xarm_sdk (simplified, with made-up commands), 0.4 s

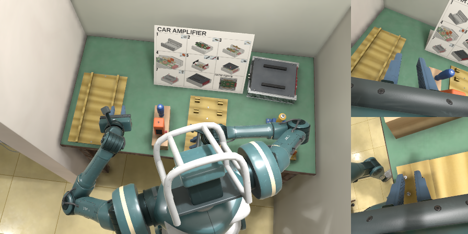R 296 -90 67, 20 42 -89, 90 -44 0, 20. L 462 163 293, 78 -22 -58, -27 -96 1, 30. Base. Camera -94 101 1539, 34 -10 -93, -33 -94 -2
right.set_servo_cartesian([296.2, -89.5, 66.6, -180.0, -27.5, 63.9])
right.set_gripper_position(155)
left.set_servo_cartesian([462.2, 162.7, 293.2, 179.5, -54.5, -15.2])
left.set_gripper_position(229)
base.move(0.0, 0.0, 0.0)

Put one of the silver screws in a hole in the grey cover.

right.set_servo_cartesian([286.6, -79.2, 64.5, -179.9, -27.5, 63.9])
left.set_servo_cartesian([462.2, 162.6, 293.2, 179.5, -54.5, -15.2])
base.move(0.1, 0.3, 0.0)
